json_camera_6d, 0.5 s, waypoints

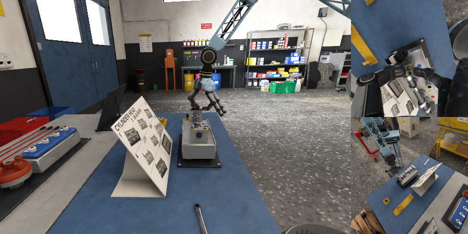R 138 -44 992, -8 92 37, 86 26 -45, 14, tips 0 -20 158, 30 122 159, 0 17 160, -30 125 157. Base. Camera 465, -3 -94 -33
{"arm": {"position": [0.138, -0.044, 0.992], "rotation": [0.509, -0.282, 0.813, 0.857, 0.257, -0.447], "gripper": 0.014, "thumb": [0.000, -0.020, 0.158], "index": [0.030, 0.122, 0.159], "middle": [0.000, 0.017, 0.160], "ring": [-0.030, 0.125, 0.157]}, "base": [0.000, 0.000, 0.000]}

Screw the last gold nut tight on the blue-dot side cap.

{"arm": {"position": [0.138, -0.044, 0.992], "rotation": [0.513, -0.280, 0.812, 0.854, 0.259, -0.451], "gripper": 0.004, "thumb": [0.000, -0.016, 0.157], "index": [0.030, 0.123, 0.158], "middle": [0.000, 0.010, 0.158], "ring": [-0.030, 0.122, 0.159]}, "base": [0.000, 0.000, 0.000]}
